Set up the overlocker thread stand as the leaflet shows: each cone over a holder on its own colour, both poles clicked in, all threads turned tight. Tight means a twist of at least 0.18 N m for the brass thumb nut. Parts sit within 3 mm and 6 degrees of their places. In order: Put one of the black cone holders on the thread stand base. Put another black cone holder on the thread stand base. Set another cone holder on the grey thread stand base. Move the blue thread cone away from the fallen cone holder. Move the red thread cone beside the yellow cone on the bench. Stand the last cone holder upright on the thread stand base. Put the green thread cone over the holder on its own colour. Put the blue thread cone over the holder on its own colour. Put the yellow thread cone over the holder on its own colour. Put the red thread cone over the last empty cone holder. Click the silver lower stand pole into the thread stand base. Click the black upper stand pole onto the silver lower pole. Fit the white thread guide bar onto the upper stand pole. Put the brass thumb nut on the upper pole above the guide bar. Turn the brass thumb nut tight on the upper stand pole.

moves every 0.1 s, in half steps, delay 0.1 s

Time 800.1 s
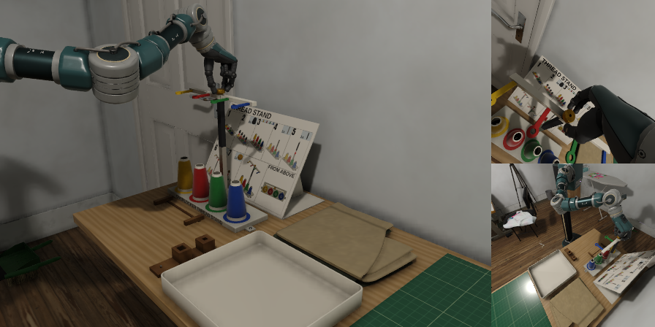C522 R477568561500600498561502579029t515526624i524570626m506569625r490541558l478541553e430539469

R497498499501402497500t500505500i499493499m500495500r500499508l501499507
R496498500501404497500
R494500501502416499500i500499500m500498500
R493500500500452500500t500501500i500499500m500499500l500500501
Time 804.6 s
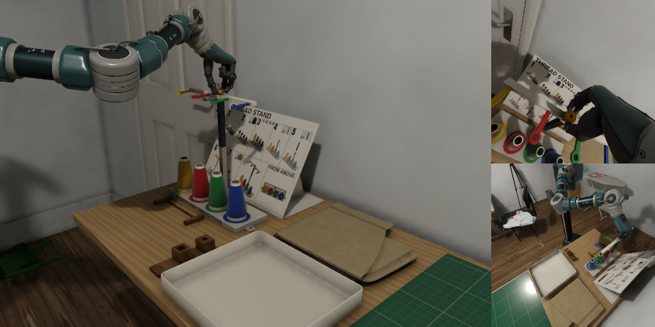C522 R477569561500600499582501557021t515530624i524566626m506566626r490540559l479540554e430539471

R496496498501614502500
R496496498501594502500t501508498i499496499m500496498
R496496498500550500500t500501500i500499500m500499500r500499501l500499501
R495496496499492498500t500499500i500501500m500501500
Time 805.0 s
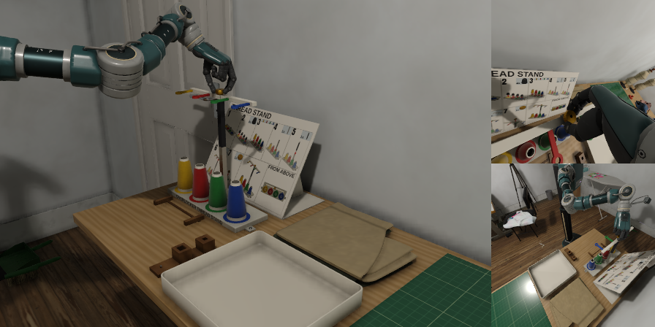C522 R477569562500600500599500483021t515530624i524565626m506565626r490541557l479541552e428540488

R497496495499436498500t500499500i500502500m500502500
R497496495499400498500t500499500i500502500m500503500
R496496498499388498500t500498500i500502500m500503500
R497498502499388498500t500498500i500502500
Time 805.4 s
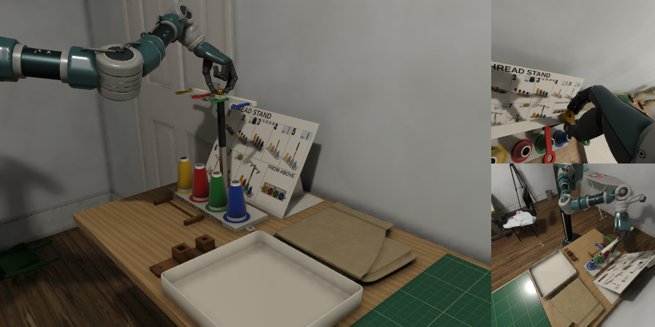C522 R477568561500600499599500517025t515528625i525568626m506568626r490540558l478540553e429541479

R498498504501390497500e504490451
R497498502501394497500
R497496499501398497500t500499500i499499500r500500502l501500502
R497498499501400497500t500503500i499495500m501497500r500500508l501499507
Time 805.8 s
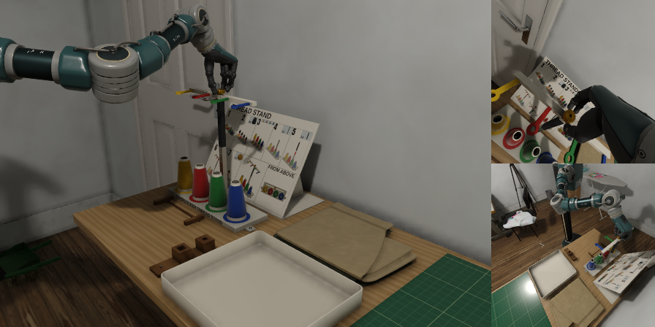C522 R477569561500600498557502582029t515526625i525570626m506569626r490540558l478540553e430539469

R497500499501404497500t500506500i499493500m501494500
R497502499499406498500i500493500l500500504
R495502499499426498500t500502500i500498499m500499499
R492500498500462500500t500505498i499494498m500497498
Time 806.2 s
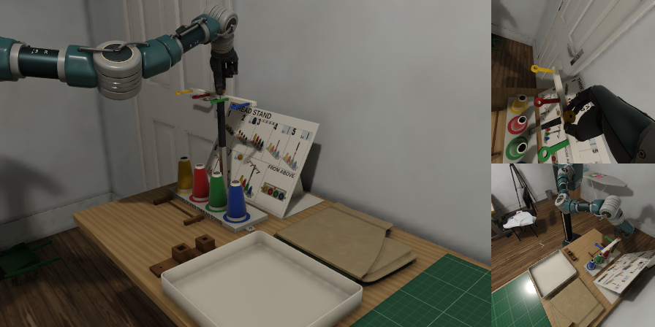C522 R478568561500600499489501599023t515529625i524567627m506566626r490540566l479539560e429538480

R495498496500510500500t501512497i499493498m500495498r500500497l500500498
R497496495500558500500t501514496i499493498m500494498l501500497
R497496495502586499500t502514496r500500497
R496494498503596501500t503514496i499493498m499493498r500500497l501501497e503506431
